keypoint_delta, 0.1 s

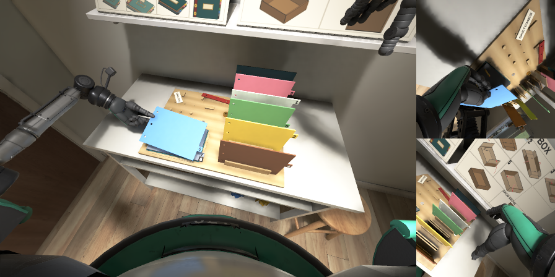R 277 113 303, 0 100 0, 2 0 100, 96, tips 15 -12 123, 21 106 124, 4 106 125, -13 107 122, -28 104 102. L -213 426 384, 96 10 -28, 4 -98 -21, 0, tips 14 -41 124, 24 -51 126, 7 -53 125, -10 -42 56, -22 -42 51. Base. Head 1 52. Camera 526, 0 83 55, 100 0 0

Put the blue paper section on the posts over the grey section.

R500500500 L500518503499498499498499494t509452466i492526485m497522484r500501501l500500500 B500500500 E500500
